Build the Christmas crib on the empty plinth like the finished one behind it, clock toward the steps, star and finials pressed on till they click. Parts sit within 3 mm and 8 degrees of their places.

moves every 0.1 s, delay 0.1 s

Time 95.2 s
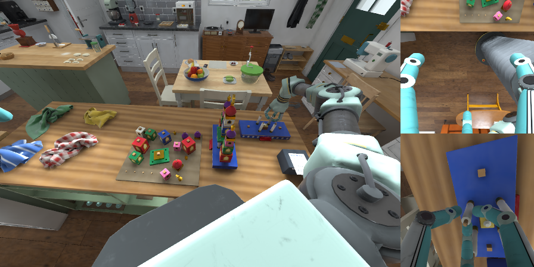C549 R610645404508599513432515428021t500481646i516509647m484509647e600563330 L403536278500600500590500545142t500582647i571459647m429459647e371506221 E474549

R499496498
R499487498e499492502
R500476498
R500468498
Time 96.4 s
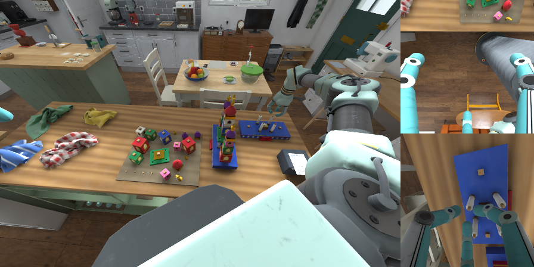C549 R610633404509599513432515428024t500480646i518510647m482510647e603556328 L403536278500600500590500545142t500582647i571459647m429459647e371506221 E474549

Re493494505 Le500500501
hold
Re491492506
Re491491507
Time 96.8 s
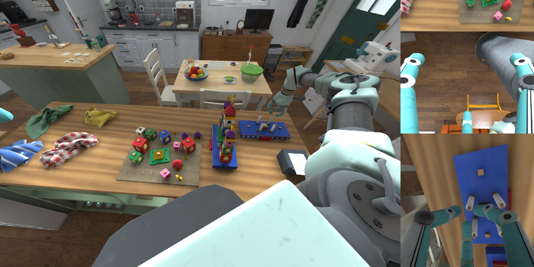C549 R610633404509599513432515428024t500480646i518510647m482510647e602554329 L403536278500600500590500544142t500582647i571459647m429459647e371506221 E474549

Re490490507
Re490489508
Re490489508
Re485480511 Le500500501
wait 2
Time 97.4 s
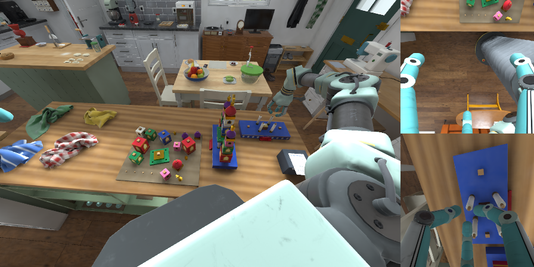C549 R610634404508599512433515428024t500480646i518510647m482510647e602553329 L403536278500600500590500544142t500582647i571459647m429459647e371506221 E474549

hold
hold
hold
R491487494499498500500t500495500i504502500m496502500
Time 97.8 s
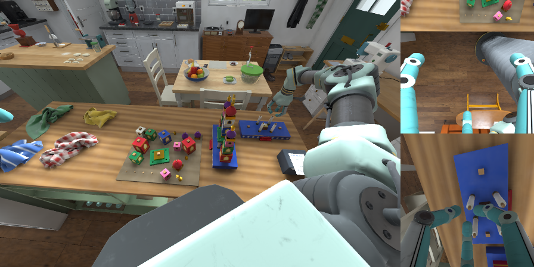C549 R610633404508599513432515428024t500480646i518510647m482510647e600549331 L403536278500600500590500545142t500582647i571459647m429459647e372506221 E474549

R480475491499495500500t500486500i511507500m488507500e510489492
R468462487499491500500t500479500i518511500m482511500e516486487
R463456485498489499500t500477500i520512500m479512500e515490486
R460452484498488499500e511491489
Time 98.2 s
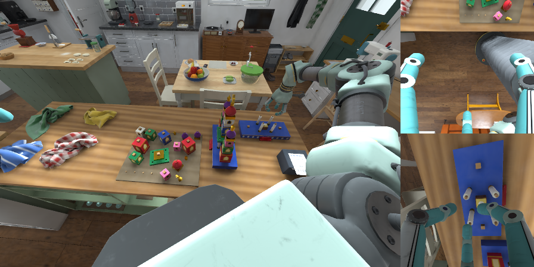C549 R606628403508599512435514425039t500472647i523514647m477514647e603545327 L403536278500600500590500544142t500582647i571459647m429459647e371506221 E474549

R460451484498487500500e507493493
R460451484498487500500i504502500e503491496
R459452485497487500500
R459452485497487499500
